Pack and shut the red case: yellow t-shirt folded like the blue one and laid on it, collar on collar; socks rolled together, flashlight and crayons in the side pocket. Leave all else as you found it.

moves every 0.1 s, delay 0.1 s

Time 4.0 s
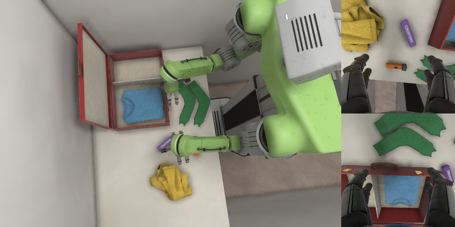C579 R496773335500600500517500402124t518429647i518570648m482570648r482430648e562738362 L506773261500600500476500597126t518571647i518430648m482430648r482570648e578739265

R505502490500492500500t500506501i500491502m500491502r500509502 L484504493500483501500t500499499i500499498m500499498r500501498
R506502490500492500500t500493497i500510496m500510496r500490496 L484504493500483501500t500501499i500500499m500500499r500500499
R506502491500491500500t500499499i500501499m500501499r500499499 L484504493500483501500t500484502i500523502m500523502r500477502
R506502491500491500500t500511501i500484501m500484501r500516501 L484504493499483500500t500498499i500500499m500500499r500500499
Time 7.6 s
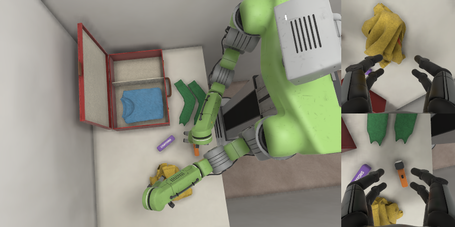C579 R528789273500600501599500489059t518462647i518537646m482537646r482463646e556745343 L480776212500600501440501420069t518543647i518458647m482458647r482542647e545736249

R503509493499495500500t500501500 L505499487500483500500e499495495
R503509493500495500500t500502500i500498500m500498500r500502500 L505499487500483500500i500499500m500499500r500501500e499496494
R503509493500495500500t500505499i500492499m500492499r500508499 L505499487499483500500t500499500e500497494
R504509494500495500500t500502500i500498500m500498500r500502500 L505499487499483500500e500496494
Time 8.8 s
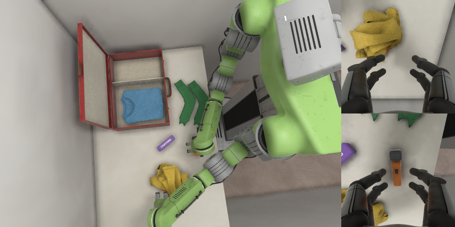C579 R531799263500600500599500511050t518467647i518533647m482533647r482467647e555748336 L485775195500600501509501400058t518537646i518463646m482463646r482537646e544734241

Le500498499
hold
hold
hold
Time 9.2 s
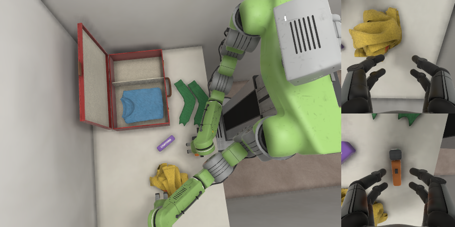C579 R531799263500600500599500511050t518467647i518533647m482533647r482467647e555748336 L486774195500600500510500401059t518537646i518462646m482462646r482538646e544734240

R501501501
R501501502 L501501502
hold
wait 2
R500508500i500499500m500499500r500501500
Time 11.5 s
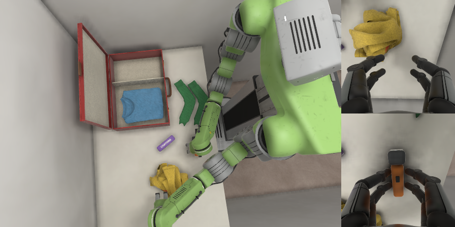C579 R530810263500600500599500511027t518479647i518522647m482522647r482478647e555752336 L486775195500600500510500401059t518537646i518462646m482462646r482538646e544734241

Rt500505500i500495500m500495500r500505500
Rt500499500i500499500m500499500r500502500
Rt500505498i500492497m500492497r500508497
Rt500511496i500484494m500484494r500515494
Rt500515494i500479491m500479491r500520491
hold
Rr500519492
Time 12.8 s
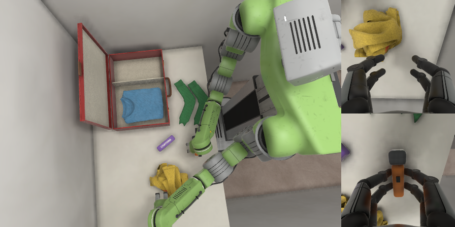C579 R530805264500600499599500511020t518482646i518518646m482519646r482482646e555750337 L486775195500600500510500401059t518537646i518462646m482462646r482538646e544734241

R494471511
R491474514
R488478519
R485481524
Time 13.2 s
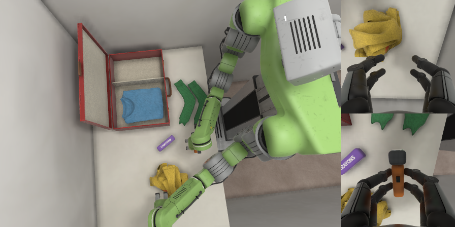C579 R527792268500600499599500511020t518482646i518518646m482519646r482482646e555746339 L486775195500600500510500401059t518537646i518462646m482462646r482538646e544734241

R482485529
R479487533501500501500
R478489535
R477490536
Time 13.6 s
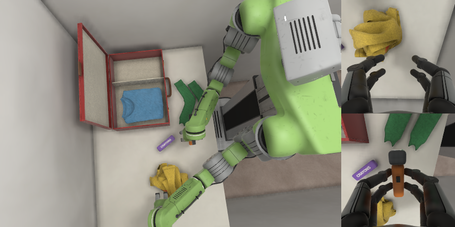C579 R520785279500600499599500511020t518482646i518518646m482519646r482482646e555743345 L486775195500600500510500401059t518537646i518462646m482462646r482538646e544734241

R477490536
R477491536e500495511 Le499497500
R476492536e499497509
R475493536e498497507
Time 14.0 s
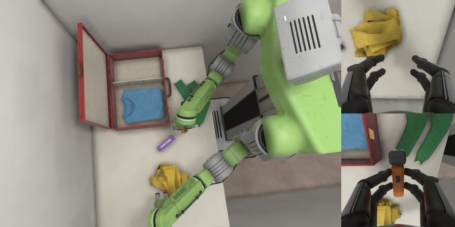C579 R510781293500600499599500511020t518482646i518518646m482519646r482482646e556741352 L486775195500600500510500401059t518537646i518462646m482462646r482538646e544734241

R474494535e496497506
R473497535
R472499535
R471500535
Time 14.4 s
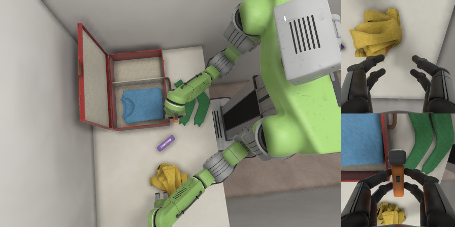C579 R499778307500600499599500511020t518482646i518518646m482519646r482482646e555741355 L486775195500600500510500401059t518537646i518462646m482462646r482538646e544734241

R470500534
R470500534
R471500534
R471500533
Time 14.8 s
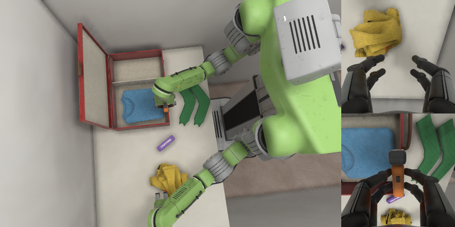C579 R486778321500600499599500511020t518482646i518518646m482519646r482482646e552739357 L486775195500600500510500401059t518537646i518462646m482462646r482538646e544734241

R471501533
R471501534
R471500534
R471500534
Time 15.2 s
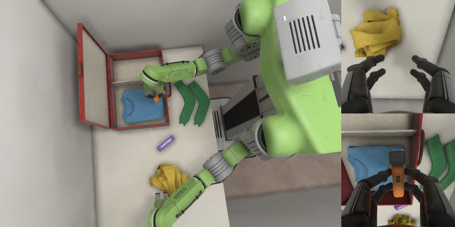C579 R474778335501600499599500511020t518482646i518518646m482519646r482482646e545737357 L486775195500600500510500401059t518537646i518462646m482462646r482538646e544734241

R471500533
R471500533
R471500533
R471501533
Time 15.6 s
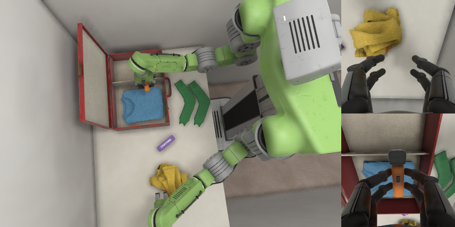C579 R461778349501600499599499511020t518482646i518518646m482519646r482482646e535735360 L486775195500600500510500401059t518537646i518462646m482462646r482538646e544734241

R471501533
R472501532
R474502528
R476504525
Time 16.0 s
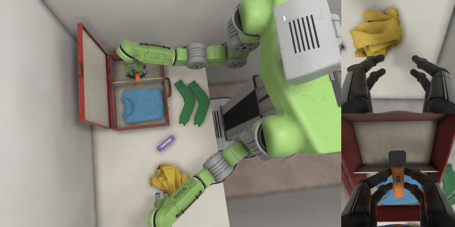C579 R449778363501600499599499511020t518482646i518518646m482519646r482482646e524733363 L486775195500600500510500401059t518537646i518462646m482462646r482538646e544734241

R478506521
R481508517
R484511512
R487513510
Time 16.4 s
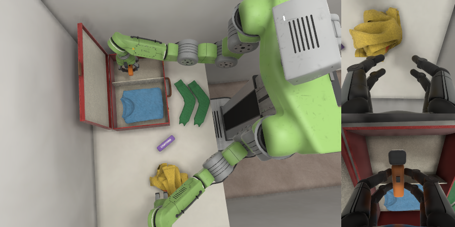C579 R439781372501600499599499511020t518482646i518518646m482519646r482482646e515731367 L486774195500600500510500401059t518537646i518462646m482462646r482538646e544734241

R488514508
R489513506
R493508504
hold
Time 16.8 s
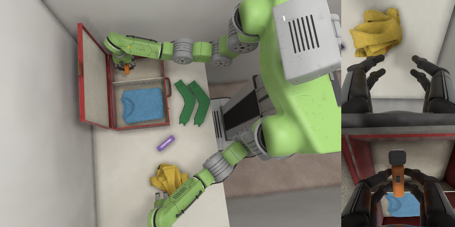C579 R434786375501600500599500511020t518482646i518518646m482519646r482482646e510732369 L486774195500600500510500401059t518537646i518462646m482462646r482538646e544734241

hold
hold
hold
hold
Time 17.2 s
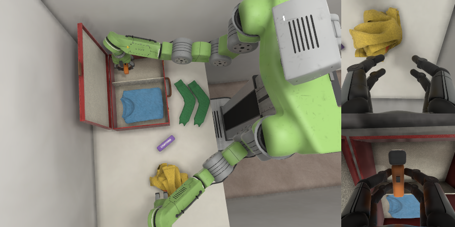C579 R433787376500600500599500511020t518482646i518518646m482519646r482482646e510732369 L486774195500600500510500401059t518537646i518462646m482462646r482538646e544734241

R500512500
R500524500
R500529499
R500528499
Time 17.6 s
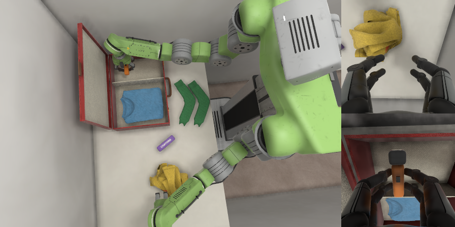C579 R433791376500600500599500511020t518482646i518518646m482519646r482482646e510734369 L486774195500600500510500401059t518537646i518462646m482462646r482538646e544734241

R500528499
R501527499
R500520500
R501513500
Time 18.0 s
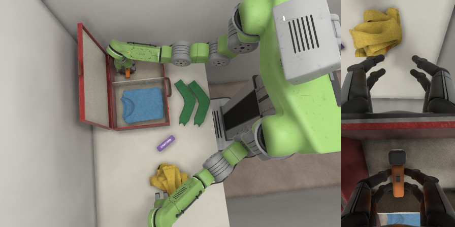C579 R432803375500600500599500511020t518482646i518518646m482519646r482482646e509739369 L486774195500600500510500401059t518537646i518462646m482462646r482538646e544734241

R501509500
R502509500
R501506501
hold
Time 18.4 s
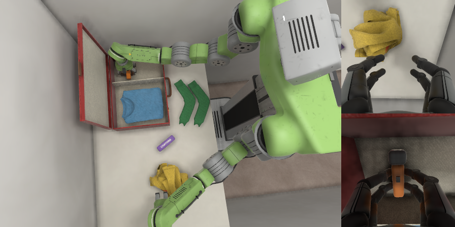C579 R432808375500600500599500511020t518482646i518518646m482519646r482482646e509740368 L486774195500600500510500401059t518537646i518462646m482462646r482538646e544734241

hold
R501500500
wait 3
R501500500
hold
hold
Rt500507498i500490497m500490497r500510497
Rt500501500i500499500m500499500r500501500
Rt500499500i500501500m500501500r500499500
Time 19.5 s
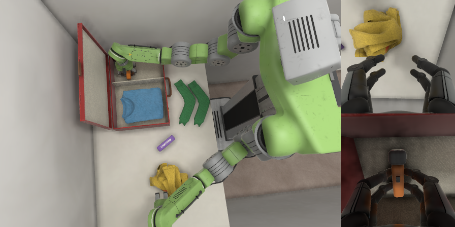C579 R432808375500600500599500511021t518482647i518519646m482519646r482482646e510740369 L486774195500600500510500401059t518537646i518462646m482462646r482538646e544734241

Rt500498500i500501500m500501500r500499500
Rt500498499i500502499m500502499r500498499
Rt500498500i500502500m500502500r500498500
Rt500492500i500508500m500508500r500491500
Rr500492500
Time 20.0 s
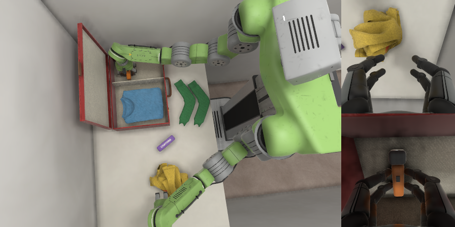C579 R432808375500600500599500511026t518479646i518521646m482522646r482479646e510740369 L486774195500600500510500401059t518537646i518462646m482462646r482538646e544734241

R501501500
hold
Rr500499500
hold
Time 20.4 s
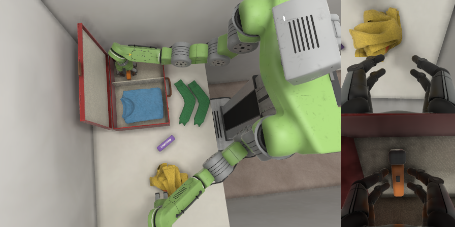C579 R432808375500600500599500511041t518471647i518529647m482529647r482471646e509740368 L486774195500600500510500401059t518537646i518462646m482462646r482538646e544734241

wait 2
R502487500t500499500i500501500
R502473500m500501500r500499500
R502465501
R503466500i500501500
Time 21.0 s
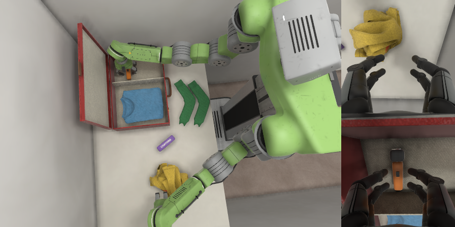C579 R433801375499600500599501511042t518471647i518529647m482529647r482471646e510739368 L485774195500600500510500401059t518537646i518462646m482462646r482538646e544734241

R504468498
R506471494t500499500i500501500m500501500r500498500
R510476489500502499500i500501500
R513480483500505499500t500498500i500502500m500502500r500498500
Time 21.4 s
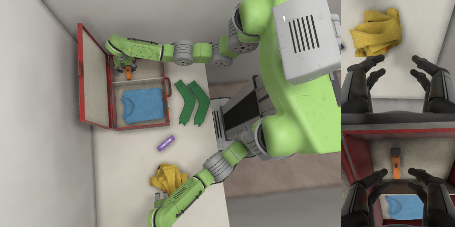C579 R434788373499600500599501510044t518470647i518530647m482530647r482470646e511735368 L486774195500600500510500401059t518537646i518462646m482462646r482538646e544734241

R517484478500507499500
R519486476500507499500t500498500i500502500m500503500r500498500
R520488473500506499500t500498500i500502500m500502500
R520491471500506500500
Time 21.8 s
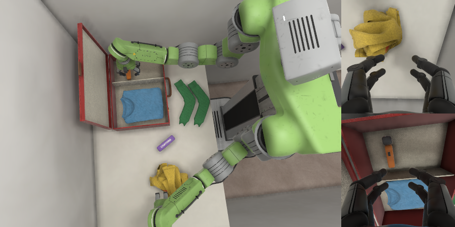C579 R441781364499600500600501501048t518468647i518532647m482532647r482468646e517734364 L486774195500600500510500401059t518537646i518462646m482462646r482538646e544734241

R520494469500508500500
R520497467499509499500
R520499464499510499500
R520501463500510499500
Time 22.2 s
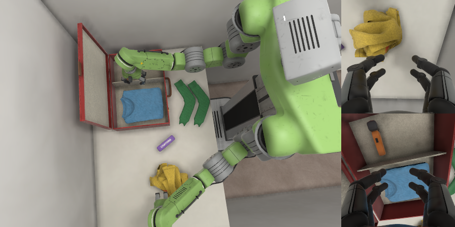C579 R449778351499600500599501490050t518467647i518533647m482533647r482467646e523736360 L486774195500600500510500401059t518537646i518462646m482462646r482538646e544734241

R521502463500510499500
R521502463499510499500
R520502463499510500500
R520502463499509500500e509499489
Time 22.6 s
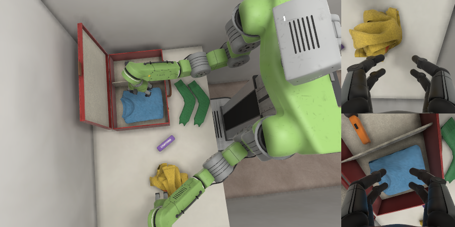C579 R457778335500600500597500475050t518467647i518533647m482533647r482467646e529738355 L486775195500600500510500401059t518537646i518462646m482462646r482538646e544734241

R520502463500509500500
R521501463500510499500i500501500m500501500r500499500
R521502463499510499500e505500488
R520501463499510500500e505497489
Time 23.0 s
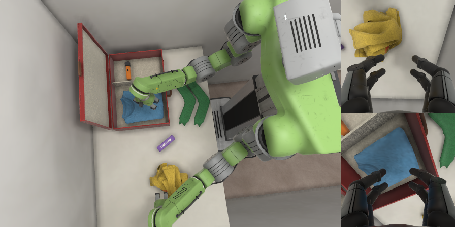C579 R466778319500600501592501462050t518467647i518533647m482533647r482467646e533739350 L486775195500600500510500401059t518537646i518462646m482462646r482538646e544734241

R520502463499510500500e504498488
R520502464499509500500e503499487
R520502464499509500500
R520501464499510500500t500499500
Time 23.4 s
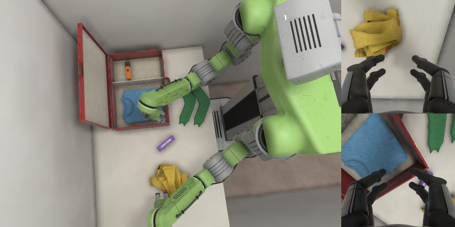C579 R474779303500600500586501449050t518467647i518534647m482533647r482467646e535739345 L486775195500600500510500401059t518537646i518462646m482462646r482538646e544734241

R519503465499510500500
R518506467499509500500
R516511470499508499500
R513515474499507499500
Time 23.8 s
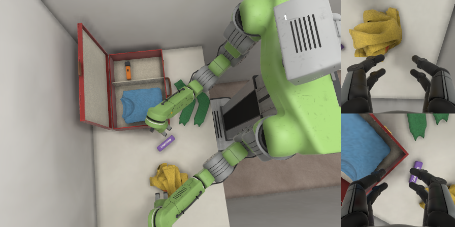C579 R481781288500600500578501438051t518466647i518534647m482533647r482467646e536741338 L486775195500600500510500401059t518537646i518462646m482462646r482538646e544734241

R510518477499507500500
R510520479499507500500
R509521480500506500500
R509521480500506501500
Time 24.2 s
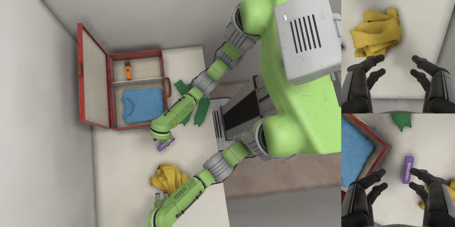C579 R485788278500600500571500430051t518466647i518534647m482533647r482467646e536745333 L486775195500600500510500401059t518537646i518462646m482462646r482538646e544734241

R509521479499506501500
R508520481499506500500
R505513488499504500500
hold
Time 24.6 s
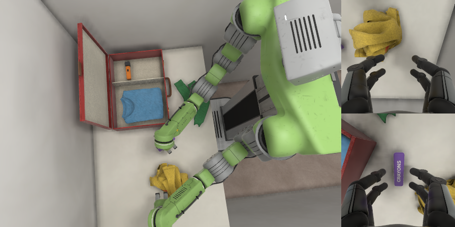C579 R489796269501600501565501424051t518466647i518534647m482533647r482467646e536748328 L486775195500600500510500401059t518537646i518462646m482462646r482538646e544734241

hold
R501500502
hold
hold
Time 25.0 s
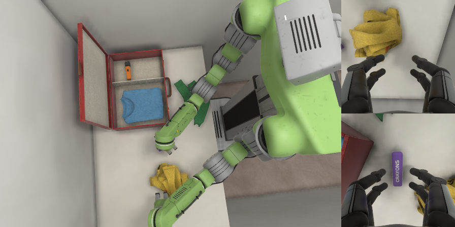C579 R489797269500600500565500424051t518466647i518534647m482533647r482467646e536749328 L486774195500600500510500401059t518537646i518462646m482462646r482538646e544734241

hold
hold
R501501502
hold
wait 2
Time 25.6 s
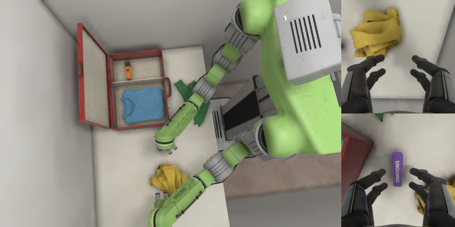C579 R489797269500600500565500424051t518466647i518534647m482533647r482467646e536749328 L486775195500600500510500401059t518537646i518462646m482462646r482538646e544734241

R501509501
R501517501
R501521502
R501521502t500501500i500499500m500499500r500501500
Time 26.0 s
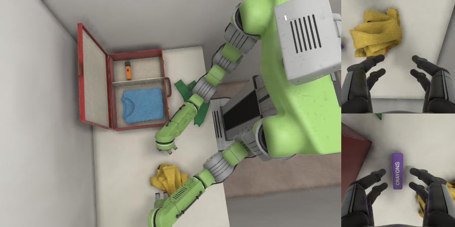C579 R489801269500600500565500424051t518466647i518534647m482533647r482467646e537750329 L486775195500600500510500401059t518537646i518462646m482462646r482538646e544734241

R501521502
R501520502
R501513502
hold
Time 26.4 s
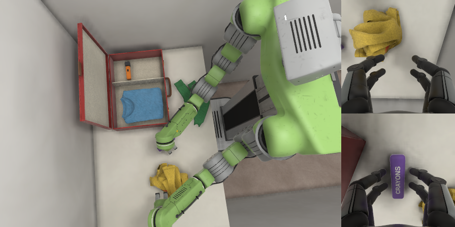C579 R489810270500600501565500424050t518467647i518533647m482533647r482467646e537753329 L486775195500600500510500401059t518537646i518462646m482462646r482538646e544734241

hold
hold
Rt500505500i500495500m500495500r500504500
hold
Rt500505500i500495500m500495500r500504500
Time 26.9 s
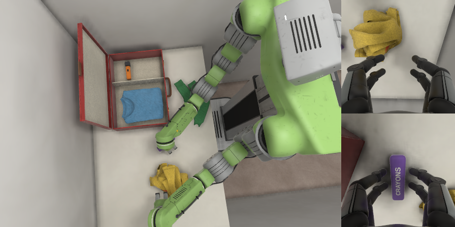C579 R489810270500600500565500424045t518469647i518531647m482531647r482469646e537753330 L486775195500600500510500401059t518537646i518462646m482462646r482538646e544734241

Rt500505500i500495500m500495500r500504500
Rt500505500i500495500m500495500r500504500
Rt500505500i500495500m500495500r500504500
Rt500505500i500495500m500495500r500504500
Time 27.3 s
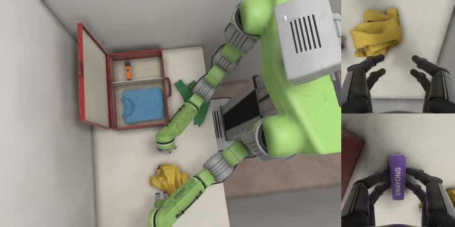C579 R489810270500600500565500424033t518476647i518525647m482525647r482474646e537753330 L486775195500600500510500401059t518537646i518462646m482462646r482538646e544734241

Rt500505500i500495500m500495500r500504500
Rt500501500i500499500m500495500r500504501
Rm500500499r500501501
Rt500506498i500492498m500493498r500505499
Rt500511496i500485495m500487495r500512495
Rt500514495i500481493m500482493r500517493
Rm500483494r500516494
hold
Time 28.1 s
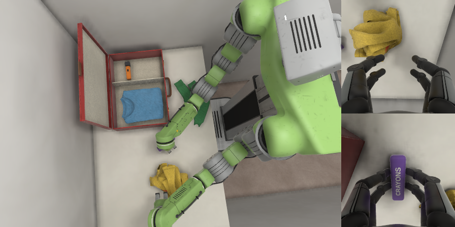C579 R489810270500600500565500424027t518479646i518522647m482521646r482478646e537753330 L486775195500600500510500401059t518537646i518462646m482462646r482538646e544734241

hold
R500486501500499500500
R499471502500498500500
R499462502499497500500
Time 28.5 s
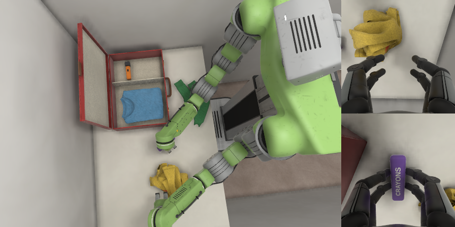C579 R489806270500600500565500424026t518479646i518522646m482521646r482478646e537753330 L486775195500600500510500401059t518537646i518462646m482462646r482538646e544734241

R499464503500496500500
R498466505500497500500
R497469508500497500500
R496475514500495500500
